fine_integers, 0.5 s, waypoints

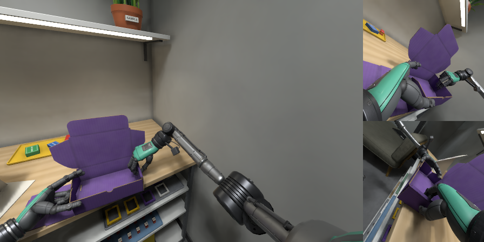R 615 -98 42, 10 19 -98, -5 98 18, 7, tips 16 41 123, 23 62 125, 6 63 124, -10 43 57, -21 42 52. L 571 107 69, 0 -100 -8, -99 1 -15, 96, tips 17 -2 124, 23 -123 116, 4 -127 120, -10 -40 66, -21 -39 59. Base. Head -26 17. Camera 150 -41 491, 81 -42 -42, -43 -90 6
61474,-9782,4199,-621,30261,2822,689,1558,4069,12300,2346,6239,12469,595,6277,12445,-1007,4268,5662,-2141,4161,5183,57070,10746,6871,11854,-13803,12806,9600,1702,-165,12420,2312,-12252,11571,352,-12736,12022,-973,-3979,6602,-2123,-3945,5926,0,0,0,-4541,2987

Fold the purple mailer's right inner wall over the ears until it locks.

61459,-9771,3743,-642,30378,2761,0,1620,4382,12231,2318,6054,12415,589,6153,12403,-1029,4230,5661,-2146,4165,5127,57171,10780,6678,11898,-13684,12743,8797,2167,-1130,12675,2320,-12228,11614,63,-12401,12314,-978,-3974,6601,-2102,-3946,5934,2,8,-1,-4542,2992
